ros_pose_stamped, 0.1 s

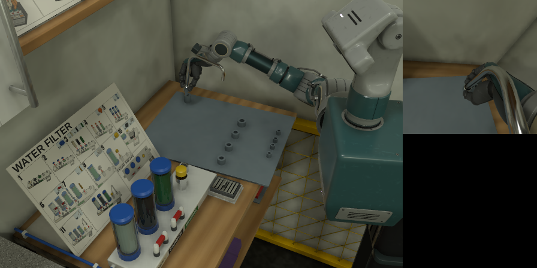R 506 -559 121, 24 27 -93, 73 -69 -1, 15, tips 15 30 124, 24 61 125, 6 60 125, -10 43 56, -22 42 51. Base. Camera 277 712 962, 11 -76 -64, -99 -13 -2
pose: {position: {x: 0.5065, y: -0.5585, z: 0.1207}, orientation: {x: -0.904, y: -0.387, z: -0.166, w: 0.076}}
gripper: {position: 0.0150}
thumb: {thumb_x: 0.0154, thumb_y: 0.0303, thumb_z: 0.1242}
index: {index_x: 0.0237, index_y: 0.0606, index_z: 0.1252}
middle: {middle_x: 0.0057, middle_y: 0.0600, middle_z: 0.1247}
ring: {ring_x: -0.0097, ring_y: 0.0434, ring_z: 0.0555}
little: {little_x: -0.0218, little_y: 0.0416, little_z: 0.0506}
base: {forward: 0.0000, left: 0.0000, turn_left: 0.000}

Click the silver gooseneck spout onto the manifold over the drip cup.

pose: {position: {x: 0.5022, y: -0.5209, z: 0.1219}, orientation: {x: -0.902, y: -0.393, z: -0.158, w: 0.083}}
gripper: {position: 0.0002}
thumb: {thumb_x: 0.0172, thumb_y: 0.0409, thumb_z: 0.1208}
index: {index_x: 0.0226, index_y: 0.0543, index_z: 0.1234}
middle: {middle_x: 0.0056, middle_y: 0.0560, middle_z: 0.1229}
ring: {ring_x: -0.0100, ring_y: 0.0429, ring_z: 0.0556}
little: {little_x: -0.0213, little_y: 0.0414, little_z: 0.0509}
